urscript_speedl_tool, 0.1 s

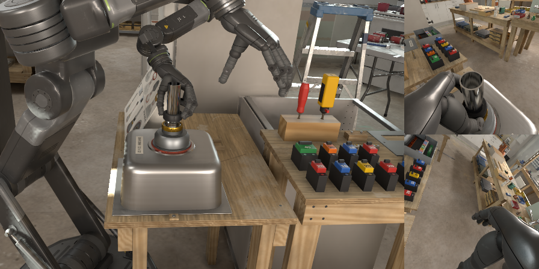R 114 221 753, 0 100 0, 95 1 -30, 96, tips 15 -12 123, 21 106 124, 4 106 125, -13 107 122, -28 104 102. L -49 400 1031, -9 86 -51, -98 -1 17, 47, tips 15 -15 125, 24 -77 125, 6 -77 125, -10 -40 65, -21 -39 59. Base. Camera 623, 3 41 91, 100 -7 0

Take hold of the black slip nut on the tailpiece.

speedl(in_tool([0.007, -0.002, -0.002, 0.00, 0.00, 0.00]), a=5) # right
rq_move(0) # right
set_thumb([0.000, 0.000, 0.000]) # right
set_index([0.000, 0.000, 0.000]) # right
set_middle([0.000, 0.000, 0.000]) # right
set_ring([0.000, 0.000, 0.000]) # right
set_little([0.000, 0.000, 0.000]) # right
speedl(in_tool([0.000, 0.000, 0.000, -0.83, 0.02, 1.43]), a=5) # left
rq_move(172) # left
set_thumb([0.000, 0.000, 0.000]) # left
set_index([0.000, 0.000, 0.000]) # left
set_middle([0.000, 0.000, 0.000]) # left
set_ring([0.000, 0.000, -0.011]) # left
set_little([0.002, 0.007, -0.015]) # left
set_base([0.000, 0.000, 0.00])
